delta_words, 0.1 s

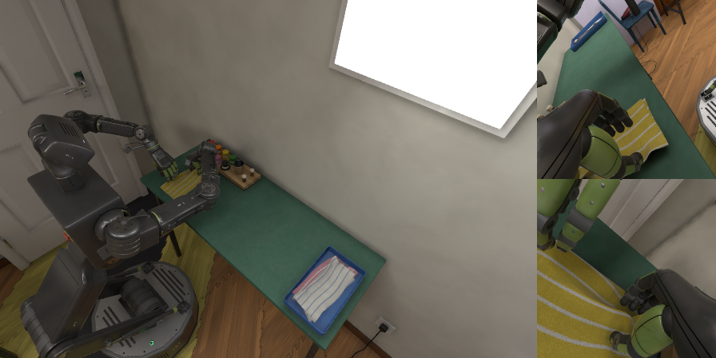R -322 1060 1061, 0 100 0, -77 0 64, 37, tips 15 21 124, 21 73 125, 4 73 125, -12 73 122, -28 75 109. L -436 1007 960, 5 100 -4, -76 6 65, 37, tips 15 -21 124, 21 -72 125, 4 -73 125, -12 -73 122, -28 -75 109. Base. Camera 1076, 3 72 69, 100 -5 0

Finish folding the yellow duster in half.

R left 2 down 2 away 1 tipaway 0 open 8t499494500i500505500m500504500r500504500l500504500 L right 0 open 1t500500500i500500500m500499501r500500500l500500500 B500500500
